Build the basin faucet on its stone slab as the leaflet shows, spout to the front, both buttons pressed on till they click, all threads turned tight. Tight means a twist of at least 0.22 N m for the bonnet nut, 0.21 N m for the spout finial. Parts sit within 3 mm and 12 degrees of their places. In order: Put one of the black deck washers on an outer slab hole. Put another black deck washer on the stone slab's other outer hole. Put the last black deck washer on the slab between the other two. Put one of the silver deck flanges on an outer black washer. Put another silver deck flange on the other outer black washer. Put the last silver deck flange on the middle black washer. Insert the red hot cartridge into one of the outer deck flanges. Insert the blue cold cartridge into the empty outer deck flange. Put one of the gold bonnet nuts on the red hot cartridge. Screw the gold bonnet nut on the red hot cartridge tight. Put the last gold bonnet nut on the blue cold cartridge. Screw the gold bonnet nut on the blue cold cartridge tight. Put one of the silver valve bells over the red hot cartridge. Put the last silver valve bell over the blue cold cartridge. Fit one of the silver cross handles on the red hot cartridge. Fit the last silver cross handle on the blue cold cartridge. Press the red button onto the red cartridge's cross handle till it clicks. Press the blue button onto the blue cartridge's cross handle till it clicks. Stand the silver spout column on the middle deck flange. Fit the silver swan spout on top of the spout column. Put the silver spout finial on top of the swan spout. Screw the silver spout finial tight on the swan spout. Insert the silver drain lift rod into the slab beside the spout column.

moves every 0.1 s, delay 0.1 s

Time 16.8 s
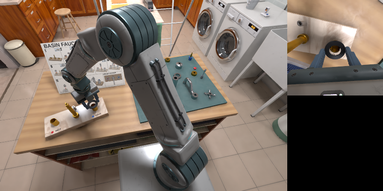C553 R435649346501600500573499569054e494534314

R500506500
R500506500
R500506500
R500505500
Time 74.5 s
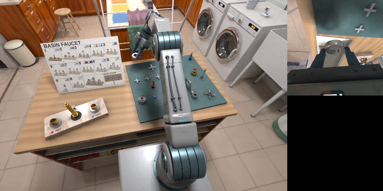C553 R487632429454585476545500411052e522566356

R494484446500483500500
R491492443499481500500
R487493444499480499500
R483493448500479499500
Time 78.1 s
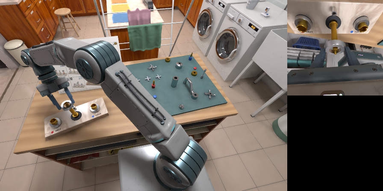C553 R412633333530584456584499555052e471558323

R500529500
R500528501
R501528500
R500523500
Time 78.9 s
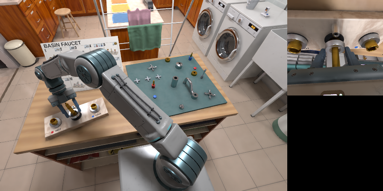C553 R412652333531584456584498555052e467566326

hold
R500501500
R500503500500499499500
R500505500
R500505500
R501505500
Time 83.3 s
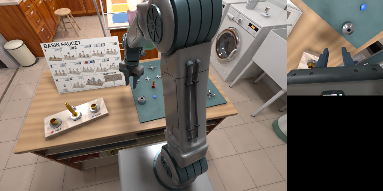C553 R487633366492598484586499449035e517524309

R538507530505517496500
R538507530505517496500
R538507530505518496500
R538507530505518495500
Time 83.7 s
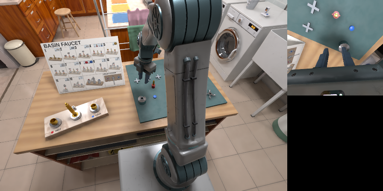C553 R503637378494600493570499429035e519525312

R536508529504516495500
R527512522503512496500
R516515512502507498500
R507511504
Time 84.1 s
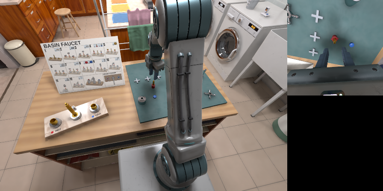C553 R516641389499600498554499416035e520528319

R502504501
hold
hold
hold
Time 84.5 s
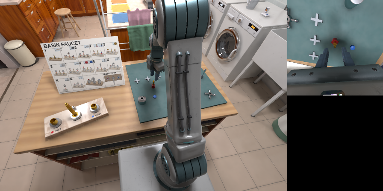C553 R518643390500600499553499415035e520529321

R500507500
R499514500500501500500
R499519500
R500519500
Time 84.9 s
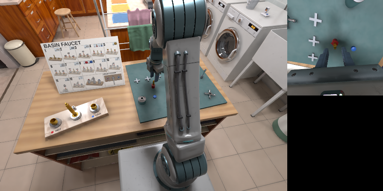C553 R517647389500600499552499415035e519531323

R501517500
R500513500501500500483
R499507500
R500503500
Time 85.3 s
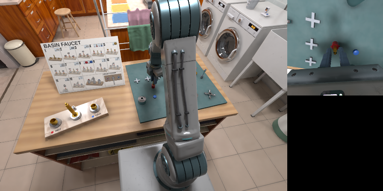C553 R517653389500600500552500415018e519533326

R500501500
hold
hold
R500499500500500500483
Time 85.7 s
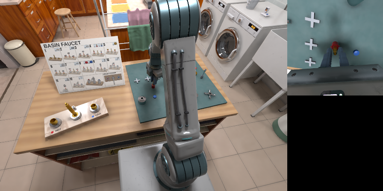C553 R517654389500600500552500415018e518533327

hold
hold
hold
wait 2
R500490500
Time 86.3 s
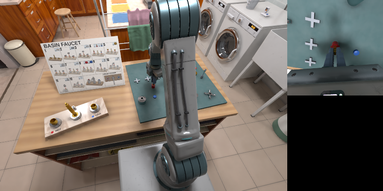C553 R517654390500600500552500415007e518533327

R499478499
R491466497500497500500
R481463495500494500500
R465473492499490499500
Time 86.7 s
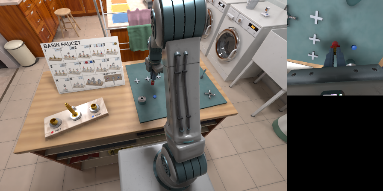C553 R515643389500600500555500416007e519530322

R452488489499486500500
R445497488500484500500
R445498487500484500500
R445498487500484500500
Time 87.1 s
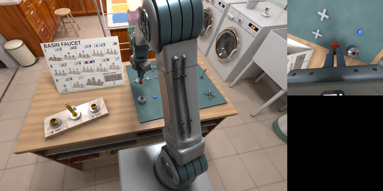C553 R492638384500600500573499431007e512528315

R445498487500484500500
R445498488500485500500
R445498487500485501500
R445498487500484501500
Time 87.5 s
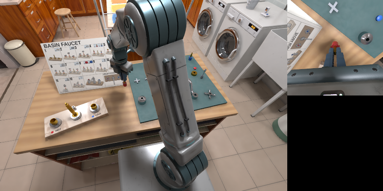C553 R471637379501600500585499447007e507529315

R446498487500484500500
R445498487500484500500
R445499486500484500500
R447498484500484501500
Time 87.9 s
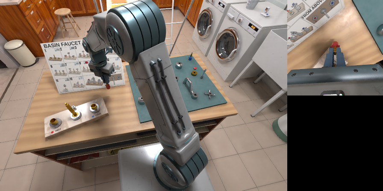C553 R448636373501600500595499469007e498533315

R448498480500484501500
R450498476500484500500
R450498473500484500500e480511499
R453498470500484500500
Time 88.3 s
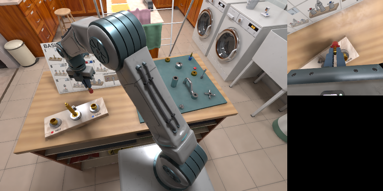C553 R426636364501600499600499493007e488538315

R456498467500484501500
R458498463500484501500
R460498460500484500500
R463498457500485500500
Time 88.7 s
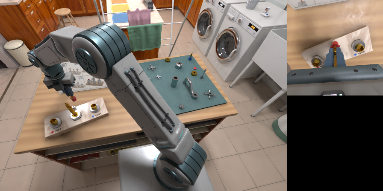C553 R407635349501600500599500516007e480542313

R466498455500486500500
R469498455500486500500
R472500457500487501500
R480506469500491501500
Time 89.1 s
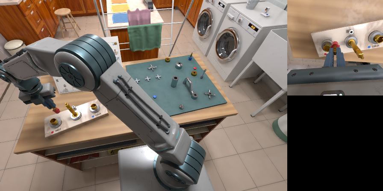C553 R393634331501600500593499537007e472545307

R489511483500495500500
R496509494
R499504499500499500500
hold
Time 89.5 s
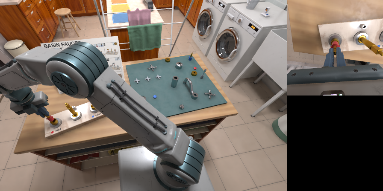C553 R389638324501600500590499543007e468548304

hold
hold
R500502500499501500500
R500504500
R500505500
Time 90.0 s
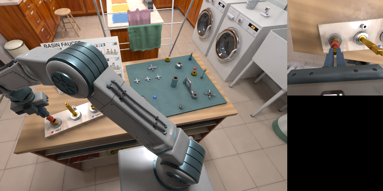C553 R388639324501600499590500543007e468548304

R501505500
R501505500
R501505500
R500505500
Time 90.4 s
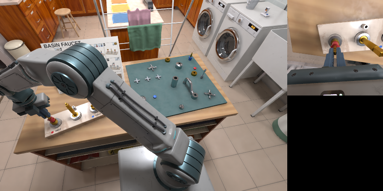C553 R389641324501600499590500543007e467549304

R500505500
R500505500
R500505500
R500505500
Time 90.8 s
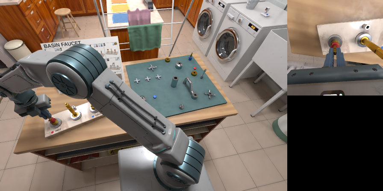C553 R389643324501600499590500543007e467549305

R501505500
R501505500500500501500
R500504500
R500502500
